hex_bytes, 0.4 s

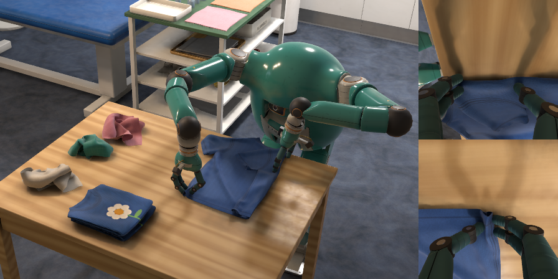R -39 1182 1506, 0 100 -1, -89 0 45, 12, tips 0 -14 142, 12 14 144, -12 15 145. L 279 1177 1672, -17 98 12, -45 3 -89, 84, tips 0 51 145, 12 -50 147, -12 -49 147. Base. Camera 1978, 1 55 84, 100 -2 0

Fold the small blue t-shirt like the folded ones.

7FE7C4811800800800FFF80089A7BE8007757D78007627CF800800800800800800591800800800800800800800800800800800800
